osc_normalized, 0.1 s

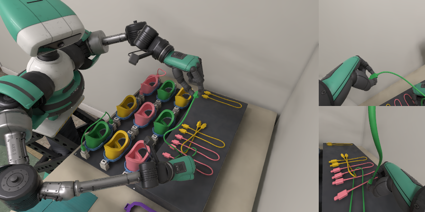R 648 -157 34, 1 50 -86, 90 37 23, 3, tips 15 34 124, 16 60 125, 7 44 70, -10 40 61, -21 40 56. L 650 -94 330, 48 -16 -86, -82 28 -50, 3, tips 15 -34 124, 16 -60 125, 7 -45 62, -10 -43 56, -22 -42 51. Base. Camera 669 -616 740, -18 72 -67, 97 25 0

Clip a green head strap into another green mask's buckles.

[-0.026, -0.026, 0.064, -0.007, -0.001, -0.014, 1.00, 0.000, 0.000, 0.000, 0.000, 0.000, 0.000, 0.000, 0.001, -0.011, 0.000, 0.000, -0.007, -0.001, 0.000, -0.007, -0.014, 0.043, -0.026, 0.012, 0.011, 0.000, 1.00, 0.000, 0.000, 0.000, 0.000, 0.000, 0.000, 0.000, 0.000, 0.000, 0.000, 0.000, 0.000, 0.000, 0.000, 0.000, 0.000, 0.000, 0.000]
